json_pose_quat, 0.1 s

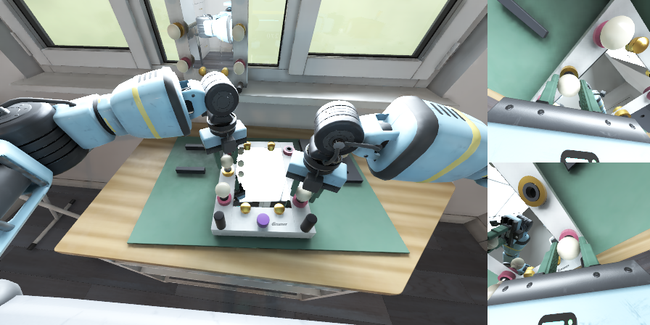R 457 -135 87, 0 0 -100, -33 -94 0, 38. L 550 79 96, 0 0 -100, 48 -88 0, 38. Base. Camera 220 6 459, 67 5 -74, 7 -100 0
{"right": {"position": [0.457, -0.135, 0.087], "rotation": [0.000, -0.986, 0.168, 0.002], "gripper": 0.038}, "left": {"position": [0.550, 0.079, 0.096], "rotation": [0.002, 0.969, 0.248, -0.001], "gripper": 0.038}, "base": [0.000, 0.000, 0.000]}

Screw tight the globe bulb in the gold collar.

{"right": {"position": [0.457, -0.135, 0.086], "rotation": [-0.004, -0.939, 0.344, 0.001], "gripper": 0.036}, "left": {"position": [0.550, 0.079, 0.095], "rotation": [0.001, 0.999, 0.037, -0.001], "gripper": 0.035}}
